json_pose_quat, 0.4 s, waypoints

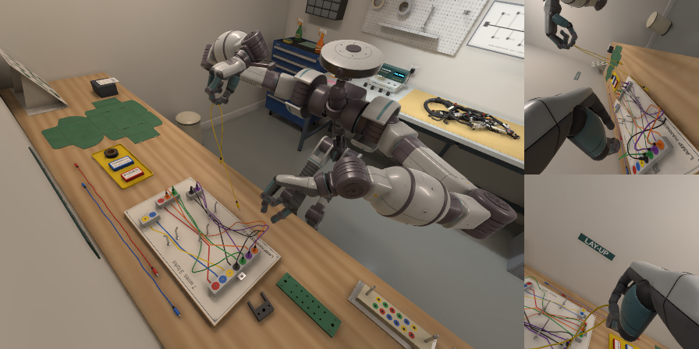R 659 -202 396, 42 0 -91, 91 -1 42, 0, tips 23 50 134, 28 64 136, 9 56 78. L 752 163 225, 60 -11 -79, 1 99 -13, 9, tips 21 -37 153, 23 -79 155, 9 -54 93. Base. Camera 1136 402 777, -59 -45 -67, -68 73 11
{"right": {"position": [0.659, -0.202, 0.396], "rotation": [0.153, 0.693, 0.688, 0.153], "gripper": 0.000, "thumb": [0.023, 0.050, 0.134], "index": [0.028, 0.064, 0.136], "middle": [0.009, 0.056, 0.078]}, "left": {"position": [0.752, 0.163, 0.225], "rotation": [0.316, -0.018, 0.947, -0.062], "gripper": 0.009, "thumb": [0.021, -0.037, 0.153], "index": [0.023, -0.079, 0.155], "middle": [0.009, -0.054, 0.093]}, "base": [0.000, 0.000, 0.000]}

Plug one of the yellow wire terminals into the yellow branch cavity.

{"right": {"position": [0.654, -0.272, 0.408], "rotation": [0.153, 0.693, 0.687, 0.152], "thumb": [0.028, 0.073, 0.120], "index": [0.032, 0.044, 0.121]}, "left": {"position": [0.752, 0.164, 0.225], "rotation": [0.315, -0.018, 0.947, -0.061], "gripper": 0.010, "middle": [0.009, -0.054, 0.094]}}
